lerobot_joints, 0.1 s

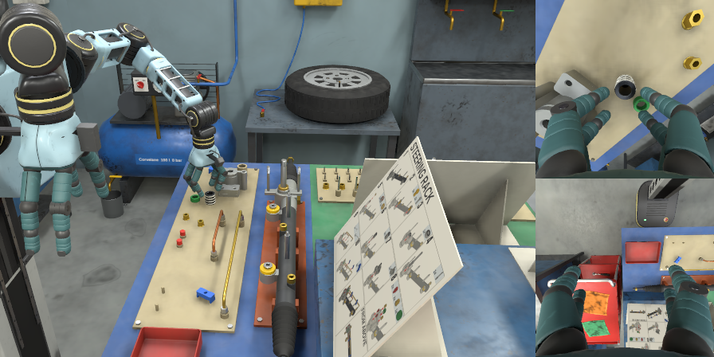R joints 29 121 -4 123 -52 97 116, 309 -361 411, 0 0 -100, 0 100 0, 112, tips 19 -66 131, 19 66 131, -19 66 131, -19 -66 131. L joints 55 85 -89 117 -110 62 -102, 339 368 43, 0 0 -100, -76 -65 0, 39, tips 19 28 131, 19 -28 131, -19 -28 131, -19 28 131. Torso joints 865. Base. Camera 594 -893 757, -5 88 -47, 100 6 0
{"right_j1.pos": 29.1, "right_j2.pos": 120.5, "right_j3.pos": -4.3, "right_j4.pos": 123.0, "right_j5.pos": -52.3, "right_j6.pos": 96.8, "right_j7.pos": 116.2, "right_grip.pos": 100, "right_thumb_x.pos": 18.6, "right_thumb_y.pos": -65.8, "right_thumb_z.pos": 131.2, "right_index_x.pos": 18.6, "right_index_y.pos": 65.7, "right_index_z.pos": 131.2, "right_middle_x.pos": -18.6, "right_middle_y.pos": 65.7, "right_middle_z.pos": 131.2, "right_ring_x.pos": -18.6, "right_ring_y.pos": -65.7, "right_ring_z.pos": 131.2, "left_j1.pos": 55.2, "left_j2.pos": 85.0, "left_j3.pos": -89.2, "left_j4.pos": 117.5, "left_j5.pos": -110.0, "left_j6.pos": 62.1, "left_j7.pos": -101.9, "left_grip.pos": 35, "left_thumb_x.pos": 18.6, "left_thumb_y.pos": 27.9, "left_thumb_z.pos": 131.3, "left_index_x.pos": 18.6, "left_index_y.pos": -27.7, "left_index_z.pos": 130.8, "left_middle_x.pos": -18.6, "left_middle_y.pos": -28.1, "left_middle_z.pos": 130.9, "left_ring_x.pos": -18.6, "left_ring_y.pos": 27.8, "left_ring_z.pos": 130.8, "t1.pos": 864.6, "forward.pos": 0.0, "left.pos": 0.0, "turn_left.pos": 0.0}

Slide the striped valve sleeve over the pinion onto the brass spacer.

{"right_j1.pos": 29.4, "right_j2.pos": 120.5, "right_j3.pos": -4.4, "right_j4.pos": 123.1, "right_j5.pos": -52.3, "right_j6.pos": 96.9, "right_j7.pos": 116.2, "right_grip.pos": 100, "right_thumb_x.pos": 18.6, "right_thumb_y.pos": -65.8, "right_thumb_z.pos": 131.2, "right_index_x.pos": 18.6, "right_index_y.pos": 65.7, "right_index_z.pos": 131.2, "right_middle_x.pos": -18.6, "right_middle_y.pos": 65.7, "right_middle_z.pos": 131.2, "right_ring_x.pos": -18.6, "right_ring_y.pos": -65.7, "right_ring_z.pos": 131.2, "left_j1.pos": 54.3, "left_j2.pos": 84.1, "left_j3.pos": -89.7, "left_j4.pos": 116.4, "left_j5.pos": -110.8, "left_j6.pos": 60.8, "left_j7.pos": -101.7, "left_grip.pos": 35, "left_thumb_x.pos": 18.6, "left_thumb_y.pos": 28.1, "left_thumb_z.pos": 131.4, "left_index_x.pos": 18.6, "left_index_y.pos": -28.1, "left_index_z.pos": 131.2, "left_middle_x.pos": -18.6, "left_middle_y.pos": -28.5, "left_middle_z.pos": 131.4, "left_ring_x.pos": -18.6, "left_ring_y.pos": 28.2, "left_ring_z.pos": 131.2, "t1.pos": 864.7, "forward.pos": 0.0, "left.pos": 0.0, "turn_left.pos": 0.0}
